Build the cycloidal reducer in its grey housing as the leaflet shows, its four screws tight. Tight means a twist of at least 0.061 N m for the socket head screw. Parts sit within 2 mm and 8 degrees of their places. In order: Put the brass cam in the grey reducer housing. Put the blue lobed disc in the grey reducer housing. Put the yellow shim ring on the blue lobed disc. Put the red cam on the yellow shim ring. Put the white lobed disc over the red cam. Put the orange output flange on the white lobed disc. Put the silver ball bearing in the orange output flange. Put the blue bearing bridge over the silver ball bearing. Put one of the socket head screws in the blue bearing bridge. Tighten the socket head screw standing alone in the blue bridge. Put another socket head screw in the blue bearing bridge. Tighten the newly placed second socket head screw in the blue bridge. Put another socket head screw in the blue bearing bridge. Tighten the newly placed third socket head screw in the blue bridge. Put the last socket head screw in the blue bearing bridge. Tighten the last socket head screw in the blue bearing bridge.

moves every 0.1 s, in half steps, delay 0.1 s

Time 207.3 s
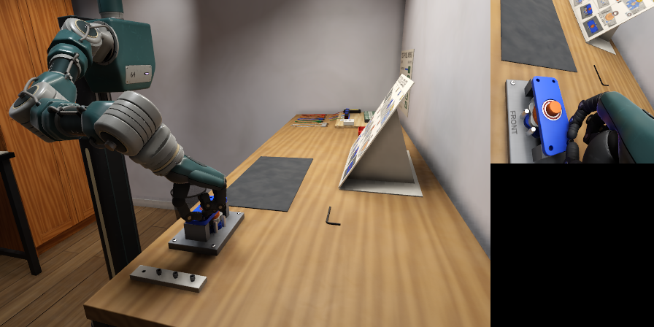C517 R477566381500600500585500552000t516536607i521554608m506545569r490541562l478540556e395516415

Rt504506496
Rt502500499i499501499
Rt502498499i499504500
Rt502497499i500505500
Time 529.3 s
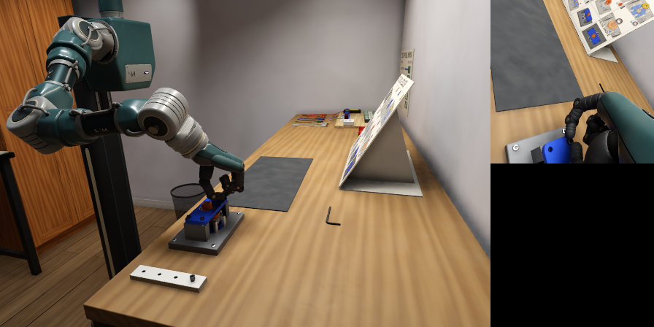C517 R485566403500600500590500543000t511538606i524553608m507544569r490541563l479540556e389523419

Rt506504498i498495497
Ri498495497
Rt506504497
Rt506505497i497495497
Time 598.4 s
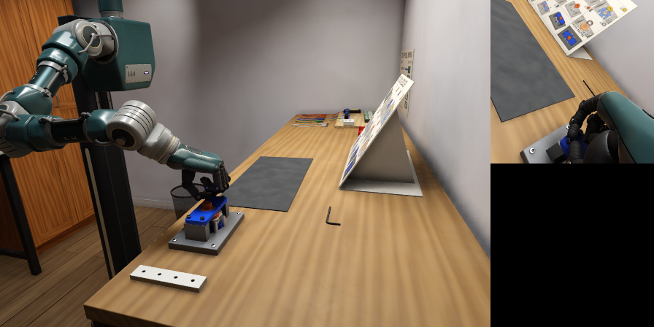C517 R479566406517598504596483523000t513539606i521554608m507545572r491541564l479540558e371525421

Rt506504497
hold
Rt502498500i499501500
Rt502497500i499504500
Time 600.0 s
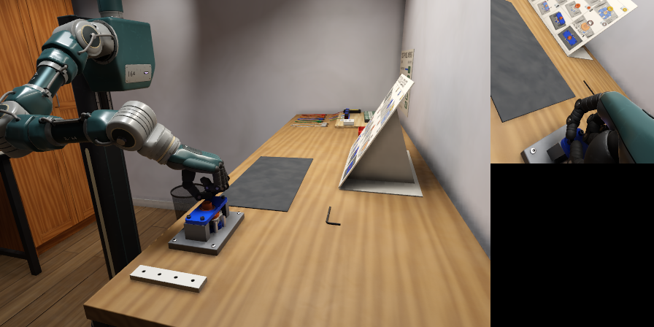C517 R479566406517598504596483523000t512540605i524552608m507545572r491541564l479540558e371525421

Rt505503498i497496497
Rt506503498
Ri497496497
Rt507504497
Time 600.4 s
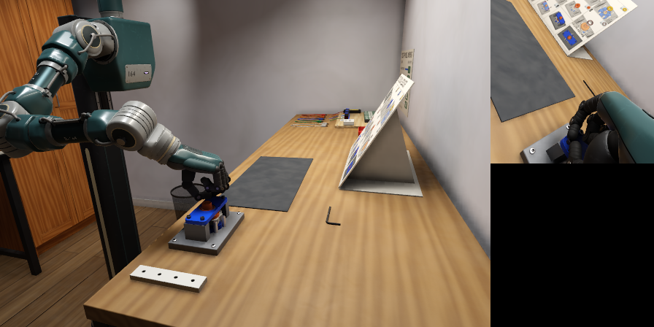C517 R479566406517599504596483523000t514538605i521553608m507545572r491541564l479540558e371525421

Ri500496497
hold
Rt502498500i500503500
Rt501497500i499505500
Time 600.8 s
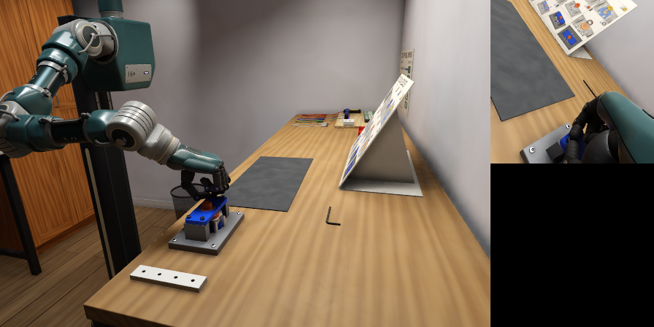C517 R479566405517599504596483523000t517537605i519554607m507545572r491541564l479540558e371525421

Rt500497500i500505500
Rt497499500i503502500
Rt493500500i506499500
Rt491501501i507497500
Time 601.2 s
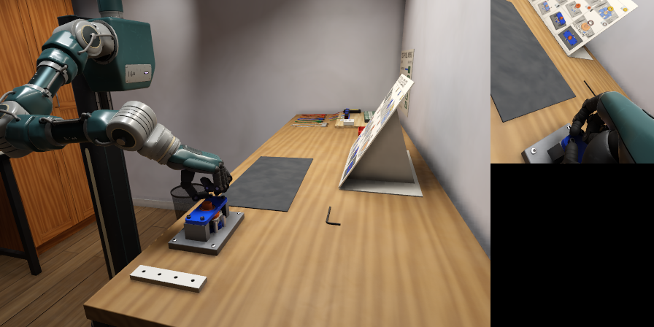C517 R479566406517599504596483523002t516534605i521559608m507545572r491541564l479540558e371525421

Rt494502501i505496500
Rt499504500i501495499
Rt503506499i496493498
Rt505507498i495493497
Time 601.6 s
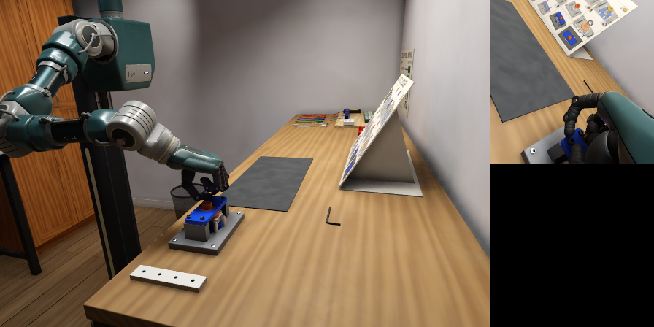C517 R479566406517599504596483523000t510538605i526553607m507545572r491541564l479540558e371525421

Rt505504499i497495498
Ri498496498
Rt505503499
Rt505503498i497496497
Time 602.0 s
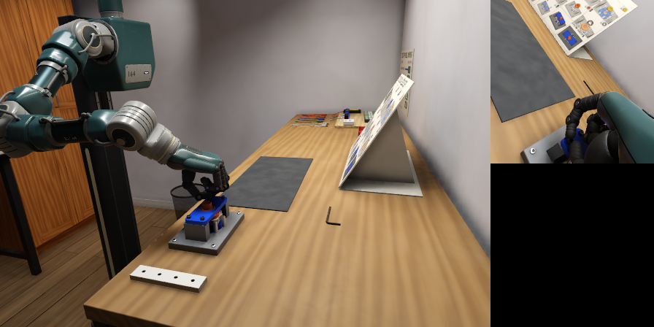C517 R479566406517598504596483523000t512539606i524552608m507545572r491541564l479540558e371525421

Rt505503498
Rt506504497
Ri498496497
Rt506504497i499496498
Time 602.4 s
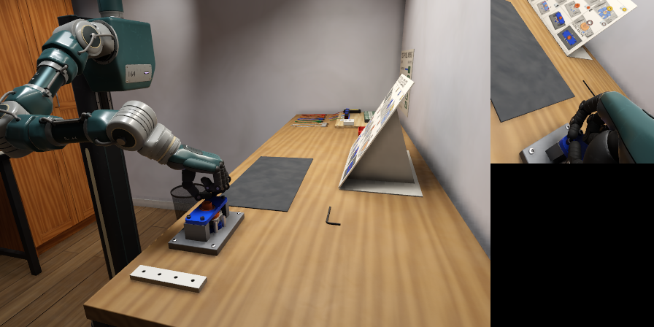C517 R479566405517598504596483523000t514538606i521553607m507545572r491541564l479540558e371525421

hold
Rt503497500i499502500
Rt503496500i499505500
Rt502496500i499506500
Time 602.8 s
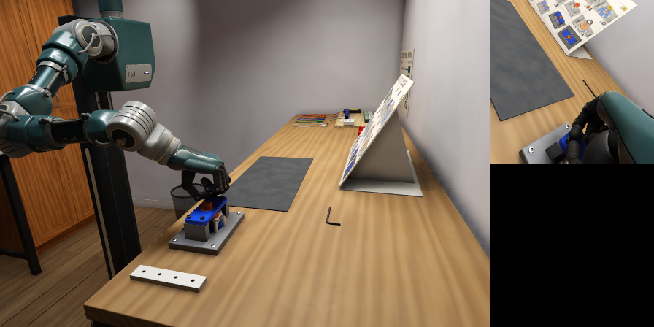C517 R479566405517599504596483523000t516536605i519555607m507545572r491541564l479540558e371525421

Rt499498500i502503500
Rt494500500i505500500
Rt492501500i508497500
Rt492502500
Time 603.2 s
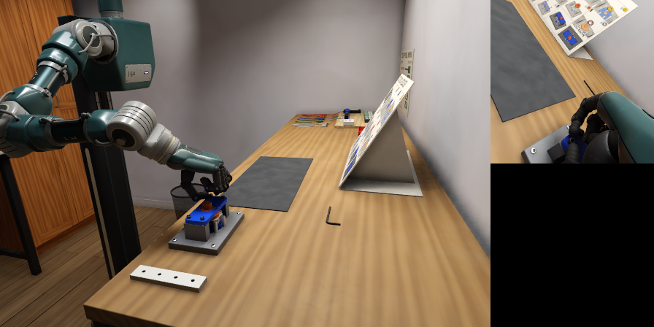C517 R479566406517599504596483523002t514534605i523558607m507545572r491541564l479540558e371525421

Rt497503500i502496500
Rt502505500i498494499
Rt505507499i495492498
Rt506505499
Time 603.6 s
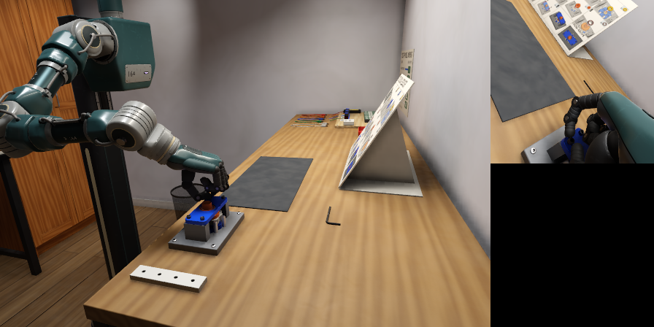C517 R479566406517599504596483523000t510539605i525552607m507545572r491541564l479540558e371525421

hold
Ri498497498
Rt505503498
hold
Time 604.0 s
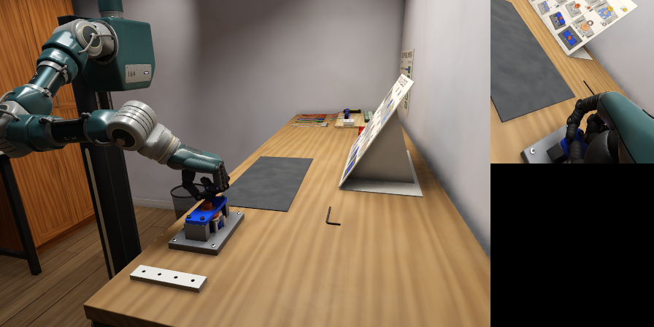C517 R479566406517598504596483523000t512539606i523552608m507545572r491541564l479540558e371525421

Rt506504498i498496497
hold
Rt506504498i498496497
hold
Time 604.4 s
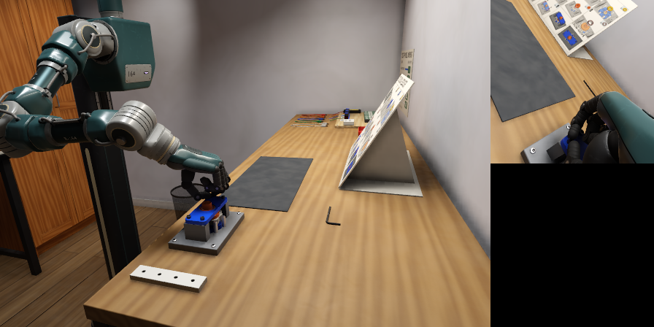C517 R478566406517599504596483523000t515538606i520554608m507545572r491541564l479540558e371525421

Rt502499500i499501499
Rt502498500i500503500
Rt501497499i499505500
Rt500498500i501504500
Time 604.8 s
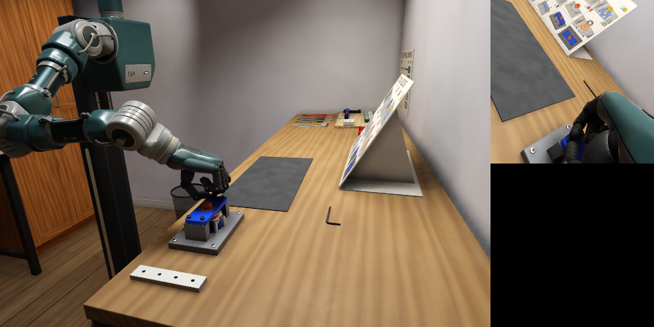C517 R478566406517599504596483523000t518536606i519556608m507545572r491541564l479540558e371525421

R499500503t496499500i504501500
Rt493500501i507498500
Rt491501501i507497500
Rt495502501i504496500
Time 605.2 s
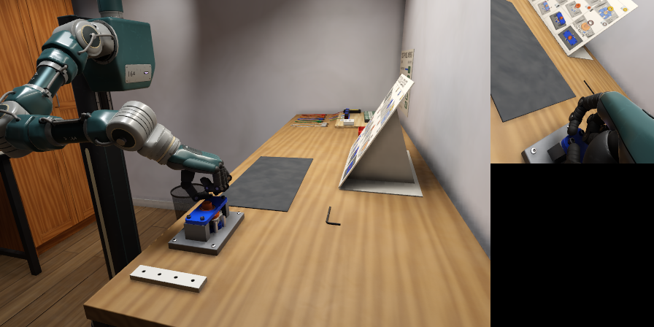C517 R478566406517599504596483523001t513535605i524557608m507545572r491541564l479540558e371525421

Rt499504500i499495499
Rt504506499i496493498
Rt505507498i495493497
Rt505504499i497495498
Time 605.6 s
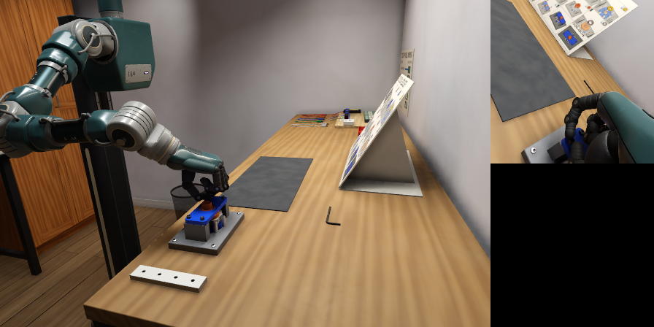C517 R479566406517599504596483523000t511540605i525552607m507545572r491541564l479540558e371525421

Ri498496498
Rt505503499
Rt505503498i497496497
Rt505503498
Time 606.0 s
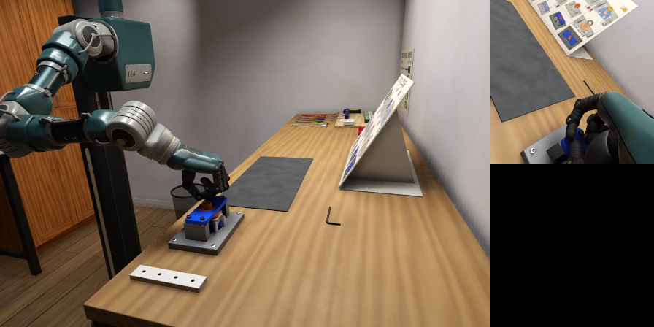C517 R479566406517598504596483523000t512540605i523553608m507545572r491541564l479540558e371525421

Rt506503498
Ri499496498
Rt506504498
hold
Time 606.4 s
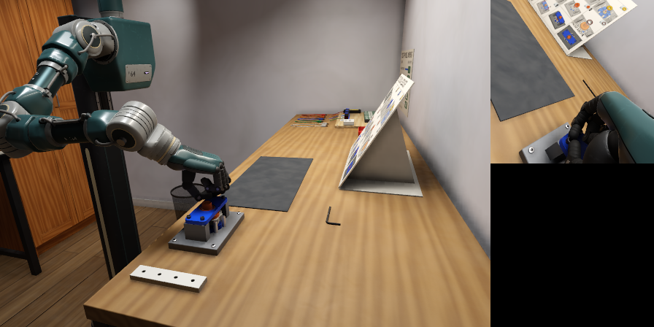C517 R479566405517598504596483523000t515539605i520553607m507545572r491541564l479540558e371525421

Rt503496500i499503500
Rt503495500i499506500
hold
Rt499498500i503503500
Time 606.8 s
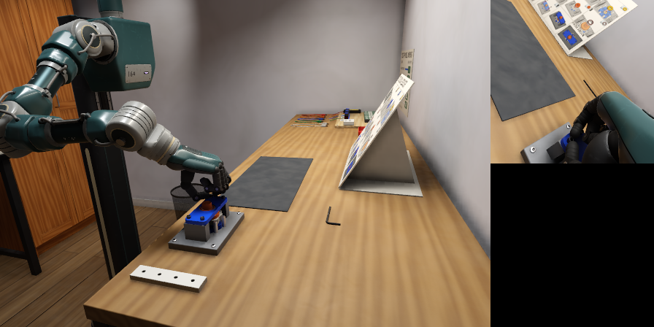C517 R478566406517599504596483523001t517535605i519557607m507545572r491541564l479540558e370525421

Rt494500500i506499500
Rt491501501i507497500
Rt493502501i505496500
Rt498503500i502496499
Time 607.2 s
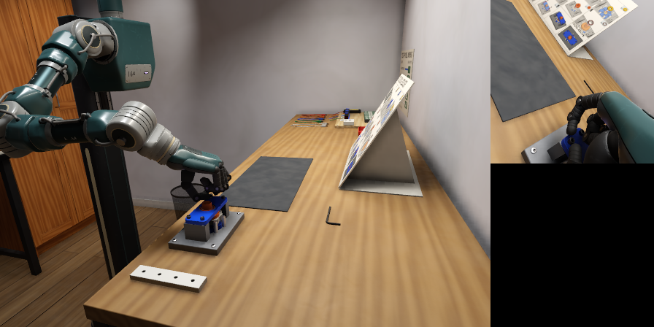C517 R478566406517599504596483523000t511536605i525557607m507545572r491541564l479540558e371525421

Rt502505499i497494498
Rt505507499i495493498
Rt505504499
hold
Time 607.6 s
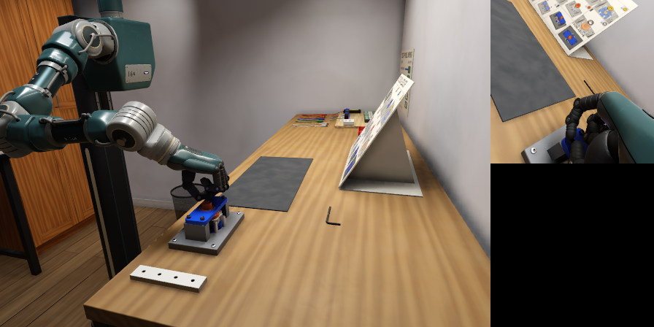C517 R479566406517599504596483523000t511540605i524552607m507545572r491541564l479540558e371525421

Rt504503499i498496498
Rt505503498
Rt506503498
Ri498496497
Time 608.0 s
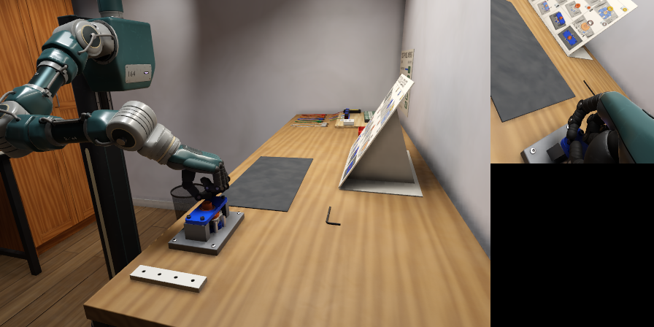C517 R479566406517598504596483523000t512539605i522553608m507545572r491541564l479540558e371525421

Rt506504498
Rt506505498
hold
Rt502499500i499501500
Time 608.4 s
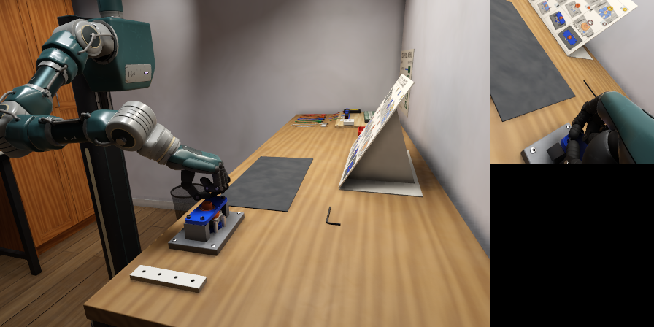C517 R478566406517599504596483523000t517538605i520554608m507545572r491541564l479540558e371525421

Rt502497500i499504500
Rt501497500i499505500
Rt499498500i501503499
Rt495499500i505501499
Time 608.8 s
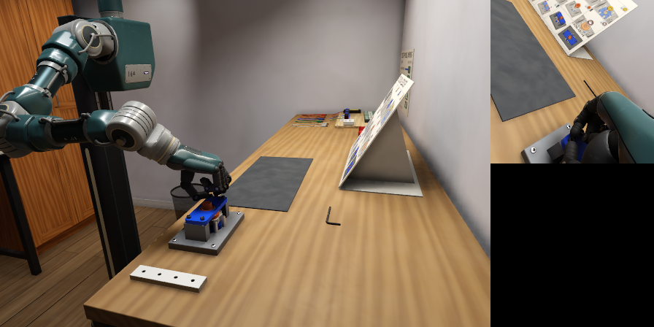C517 R478566406517599504596483523001t518535605i519558608m507545572r491541564l479540558e371525421

Rt492500501i507498500
Rt492501501i507497500
Rt496502501i503496500
Rt501504500i499494499
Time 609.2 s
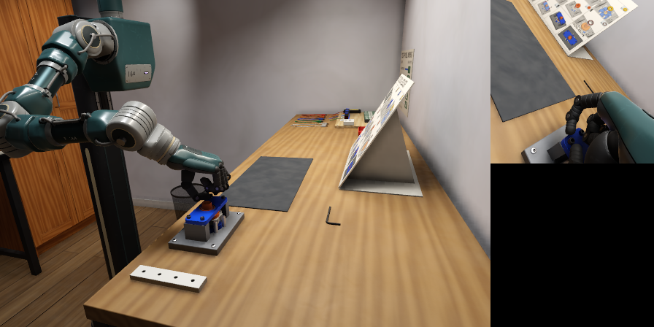C517 R478566406517599504596483523000t510536605i527556607m507545572r491541564l479540558e371525421

Rt504506499i496493498
Rt505507498i496493497
Rt504504499i496495498
Rt504503499i497496498
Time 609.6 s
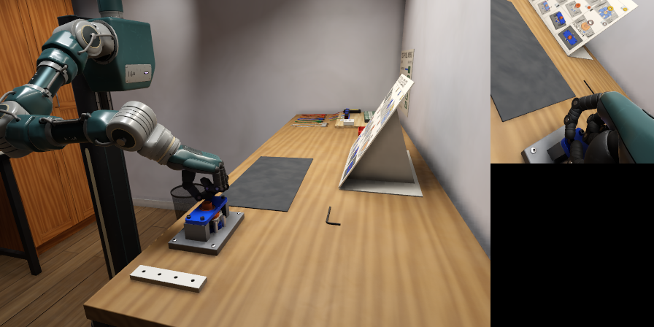C517 R479566406517599504596483523000t512540605i525551607m507545572r491541564l479540558e371525421

Rt505503499
Ri498496497
Rt506503498i497496497
hold
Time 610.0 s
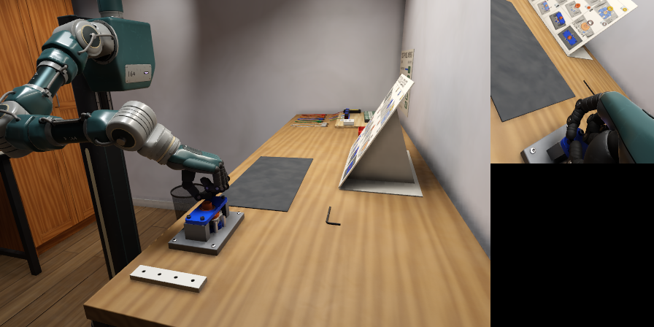C517 R479566406517598504596483523000t513539606i522553608m507545572r491541564l479540558e371525421

Rt506504497
Ri500495497
hold
Rt502498500i499503500
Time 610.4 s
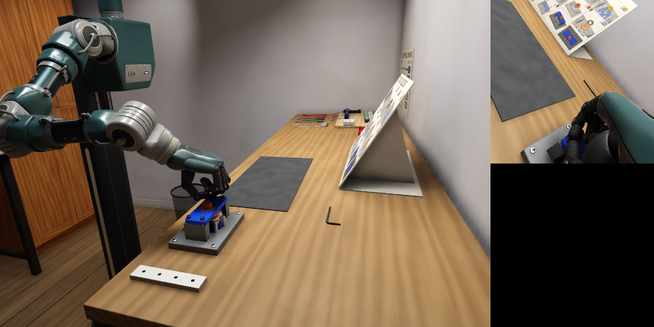C517 R479566406517599504596483523000t516537605i520554608m507545572r491541564l479540558e371525421

Rt502497500i499505500
Rt500497500i500505500
Rt497498501i503502500
Rt493499501i506499500
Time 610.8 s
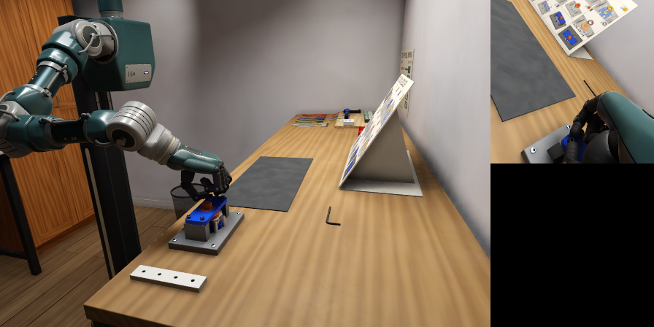C517 R479566406517599504596483523002t517535605i519559608m507545572r491541564l479540558e371525421

Rt492501501i507497500
Rt494502500i504496499
Rt499503500i500495499
Rt503505499i496493498
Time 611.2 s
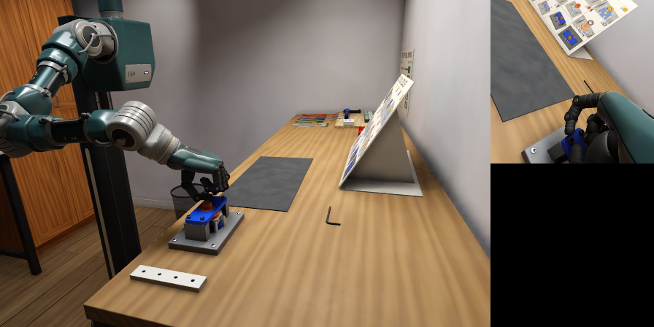C517 R478566406517599504596483523000t509537605i527555607m507545572r491541564l479540558e371525421

Rt505507499i495493498
Rt505504499i497495498
hold
Ri499496498
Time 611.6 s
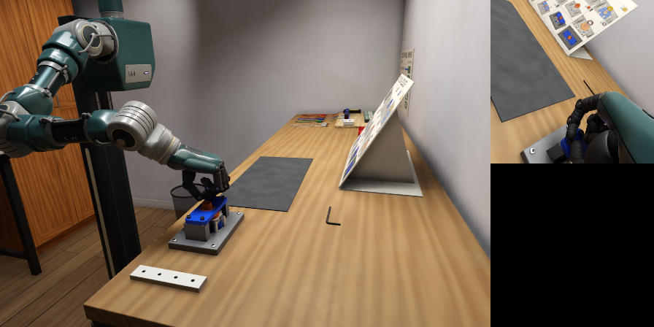C517 R479566406517598504596483523000t512540605i523552608m507545572r491541564l479540558e371525421

hold
Rt504503499
hold
Ri498496497
Rt504503498
hold
Rt500498500i501501500
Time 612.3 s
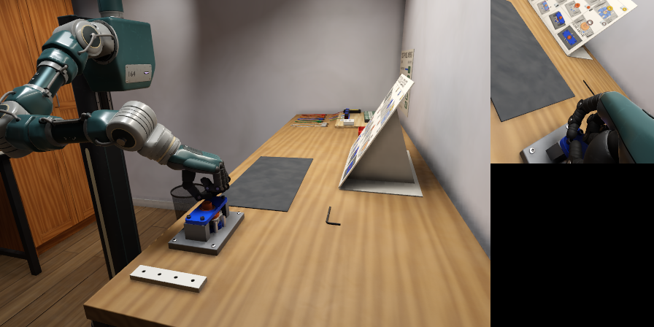C517 R479566405517598504596483523000t513539605i522553608m507545572r491541564l479540558e371525421

Rt498496500i503503500
Ri503503500
Rt498498500i503502499
Rt497499501i502500500
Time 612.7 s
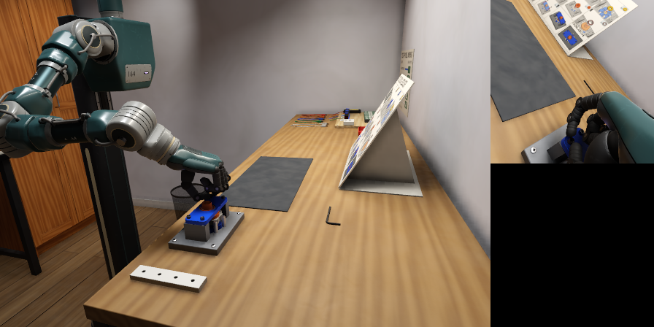C517 R478566406517599504596483523000t512536605i524556608m507545572r491541564l479540558e370525421

Ri502499500
hold
Rt500502500i500498499
Rt502504499i497495498
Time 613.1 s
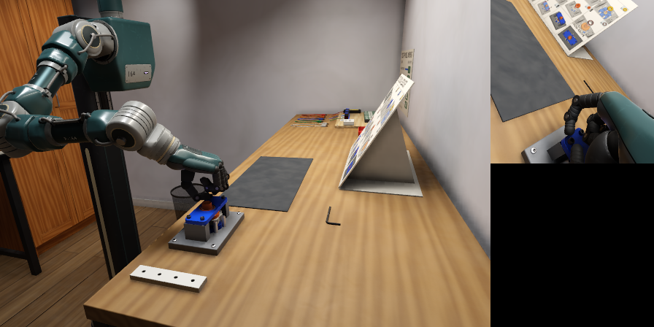C517 R478566406517599504596483523000t509536605i527556607m507545572r491541564l479540558e371525421

Rt504507499i495493498
Rt506505499i496494498
hold
Rt504503499i498496498
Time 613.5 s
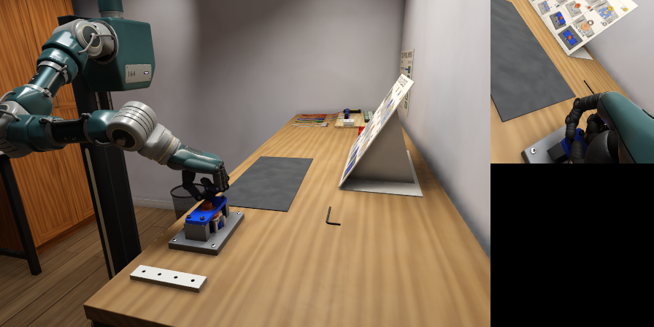C517 R479566406517599504596483523000t511540605i524552607m507545572r491541564l479540558e371525421

hold
hold
hold
hold
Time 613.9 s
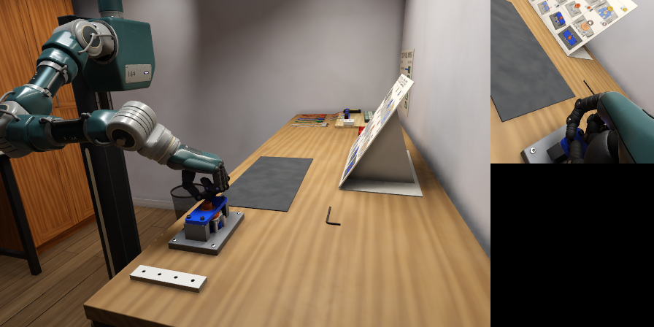C517 R479566406517598504596483523000t512540606i523553608m507545572r491541564l479540558e371525421

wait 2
Rt503504498i499495497
Rt501502499i500498498
Rt497498500i502502500
Rt496496500i503503500
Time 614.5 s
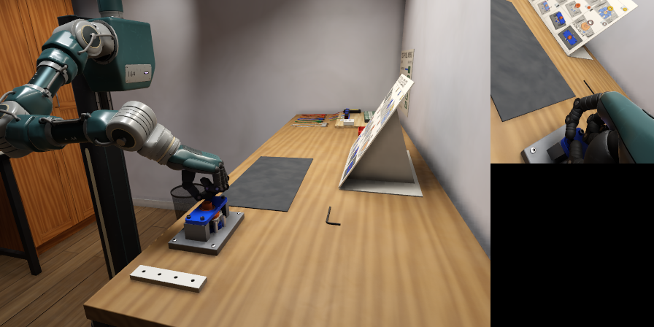C517 R478566406517599504596483523000t512540605i524553607m507545572r491541564l479540558e371525421

Rt498496500i501504500
Rt503496500i498504500
Rt506497501i495503500
Rt507497501i494502500
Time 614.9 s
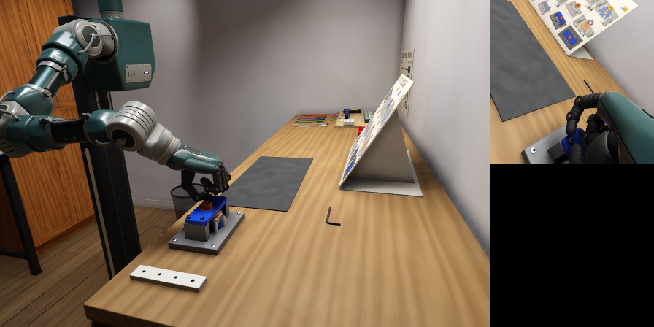C517 R478567406517599504596483523000t511536604i524557607m507545572r491541564l479540558e371525421

Rt499500500i501500500
Rt500499501i499501500m500499501r500500501l500500501
Rt502498502i497502501m500499502r499500502l500500502
hold
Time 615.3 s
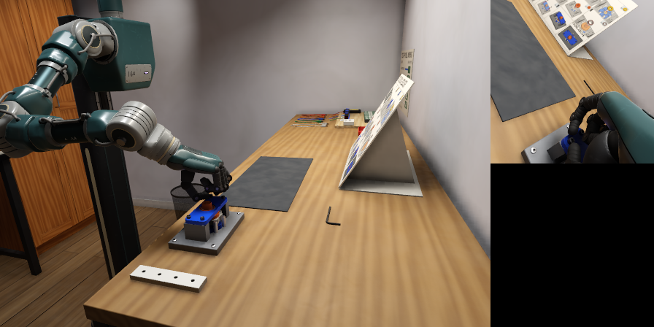C517 R478566406517599504596483523001t514535605i522559608m507544573r491541565l479540558e371525421

Rt504497502i498501500r500500501l500499501
hold
R499500503
hold
Rt501498501
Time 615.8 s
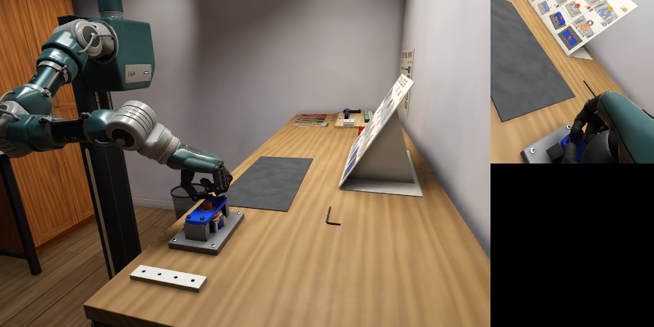C517 R479566406517599504596483523004t518533606i518560608m507543574r490540566l479539560e371525421

R497500504
Rt501499501i500499500
Rt499504501i500495500
hold
Rt499504500i500495500
Rt499500500i501495500
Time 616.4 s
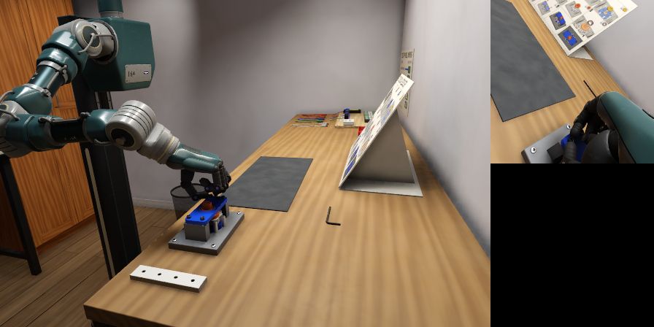C517 R478566406517599504596483523000t518536606i518557608m507543574r490540566l479539560e370525421

Rt500499499i500498499
Rt500502498i501497497m500500498r500500497l500501498
Rm500500497l501500497
Rt500503499i500497499m500500497r500500497l501500497
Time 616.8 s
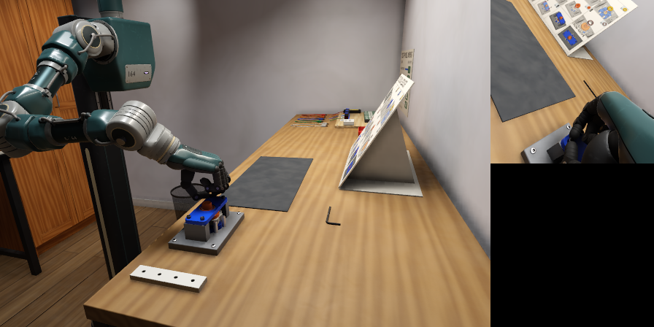C517 R478566406517599504596483523000t518536606i519554607m507544573r490540564l479539558e371525421

Rt500502500i500498500m500500497r500500497l501500498
Rm500500497r500500497l500500498
Rr500501498l500501498
hold
hold
